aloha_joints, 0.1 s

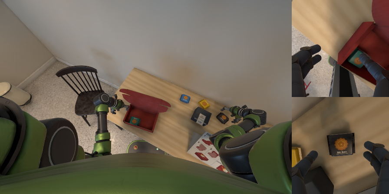R joints 60 21 61 41 -82 71, 414 -640 897, 11 -13 -98, -77 -64 0, 96, tips 0 -57 146, 12 56 147, -12 56 147. L joints 13 -14 110 40 -93 95, 381 218 943, 0 0 -100, 26 -96 0, 78, tips 0 48 145, 12 -48 147, -12 -47 147. Torso joints 798. Base. Camera 95 2 1783, 44 3 -90, 7 -100 0
[0.232, -0.248, 1.926, 0.701, -1.630, 1.666, 0.62, 0.000, 0.048, 0.145, 0.012, -0.048, 0.147, -0.012, -0.047, 0.147, 1.043, 0.363, 1.067, 0.723, -1.437, 1.239, 0.76, 0.000, -0.057, 0.146, 0.012, 0.056, 0.147, -0.012, 0.056, 0.147, 0.798, 0.000, 0.000, 0.000]

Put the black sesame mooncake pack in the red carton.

[0.230, -0.247, 1.926, 0.700, -1.630, 1.667, 0.62, 0.000, 0.048, 0.145, 0.012, -0.047, 0.147, -0.012, -0.047, 0.147, 1.044, 0.403, 0.918, 0.736, -1.357, 1.165, 0.76, 0.000, -0.056, 0.146, 0.012, 0.056, 0.147, -0.012, 0.056, 0.147, 0.798, 0.000, 0.000, 0.000]
